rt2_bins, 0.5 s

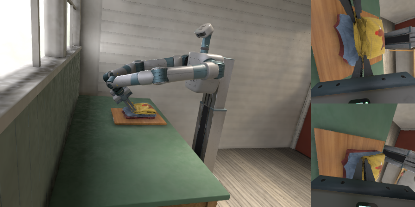R 587 -82 97, -64 8 -76, -77 -2 64, 7. L 581 66 98, -64 -12 -76, -76 -2 64, 6. Base. Camera 912 1520 590, -31 -91 -28, -95 29 12

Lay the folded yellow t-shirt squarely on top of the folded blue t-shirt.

0 130 128 123 128 128 128 240 129 128 123 128 128 128 247 128 128 128
